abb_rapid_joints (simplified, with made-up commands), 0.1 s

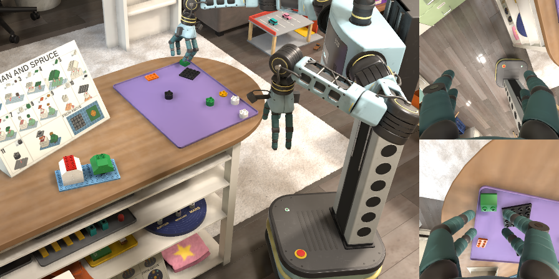R joints 66 59 -69 54 -88 74 38, 563 -480 56, 19 18 -97, -68 73 0, 46, tips 18 -31 131, 19 31 131, -19 31 131, -19 -31 131. L joints 151 77 -129 120 111 -102 131, 369 323 287, 0 0 -100, 0 -100 0, 112, tips 19 66 131, 19 -66 131, -19 -66 131, -19 66 131. Torso joints 641. Base. Camera 730 1504 1231, -11 -77 -63, -99 12 3
T_ROB_R: MoveAbsJ [65.9,59.0,-68.7,54.3,-88.2,73.6,38.4], v10, fine, tool0;
T_ROB_R: g_MoveTo 45.6;
T_ROB_R: Set_thumb [18.4,-31.1,131.2];
T_ROB_R: Set_index [18.6,30.6,131.1];
T_ROB_R: Set_middle [-18.6,30.9,131.0];
T_ROB_R: Set_ring [-18.6,-30.7,131.0];
T_ROB_L: MoveAbsJ [151.3,76.7,-129.2,120.1,111.3,-101.9,131.1], v10, fine, tool0;
T_ROB_L: g_MoveTo 111.7;
T_ROB_L: Set_thumb [18.6,66.1,131.1];
T_ROB_L: Set_index [18.6,-66.1,131.0];
T_ROB_L: Set_middle [-18.6,-66.1,131.0];
T_ROB_L: Set_ring [-18.6,66.1,131.0];
Set_torso [640.8];
Set_base [0.0,0.0,0.0];

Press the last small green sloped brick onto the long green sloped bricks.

T_ROB_R: MoveAbsJ [65.8,58.5,-68.8,54.1,-88.3,73.3,38.7], v40, fine, tool0;
T_ROB_R: g_MoveTo 45.4;
T_ROB_R: Set_thumb [18.4,-31.3,131.2];
T_ROB_R: Set_index [18.6,30.9,131.1];
T_ROB_R: Set_middle [-18.6,31.2,131.1];
Set_base [0.0,-0.2,0.0];
